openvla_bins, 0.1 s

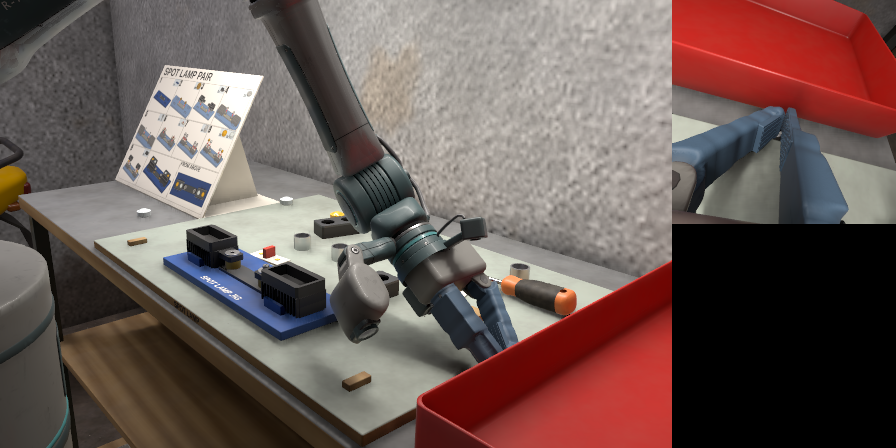R 173 149 651, 52 75 -42, -77 19 -61, 2. Base. Camera 362, 0 -95 -30

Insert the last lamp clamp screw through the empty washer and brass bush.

128 127 128 128 128 128 0 128 128 128
